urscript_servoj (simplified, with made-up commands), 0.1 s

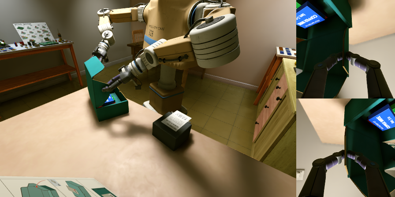R joints 87 48 -109 126 -19 -42 13, 456 -134 172, 66 45 -59, -57 82 -1, 0, tips 0 -4 144, 0 8 145. L joints 85 44 -111 131 -16 -59 19, 442 128 173, 74 -37 -56, 45 90 -1, 0, tips 0 6 144, 0 -6 145. Torso joints 546. Base. Camera 543 675 465, -42 -73 -54, -87 49 2
right: servoj([1.5144, 0.8421, -1.9065, 2.2036, -0.3353, -0.7406, 0.2282])
right: rq_move(255)
right: set_thumb([0.000, -0.004, 0.144])
right: set_index([0.000, 0.008, 0.145])
left: servoj([1.4807, 0.7709, -1.9451, 2.2898, -0.2806, -1.0219, 0.3254])
left: rq_move(255)
left: set_thumb([0.000, 0.006, 0.144])
left: set_index([0.000, -0.006, 0.145])
set_torso([0.546])
set_base([0.000, 0.000, 0.0000])

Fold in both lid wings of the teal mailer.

right: servoj([1.4620, 0.7541, -1.8974, 2.2482, -0.3183, -0.9621, 0.3061])
right: set_thumb([0.000, 0.023, 0.126])
right: set_index([0.000, -0.030, 0.117])
left: servoj([1.3353, 0.7285, -2.0030, 2.2996, 0.2173, -1.1452, -0.1141])
left: set_thumb([0.000, -0.021, 0.126])
left: set_index([0.000, 0.034, 0.114])
set_base([0.000, 0.000, 0.0003])
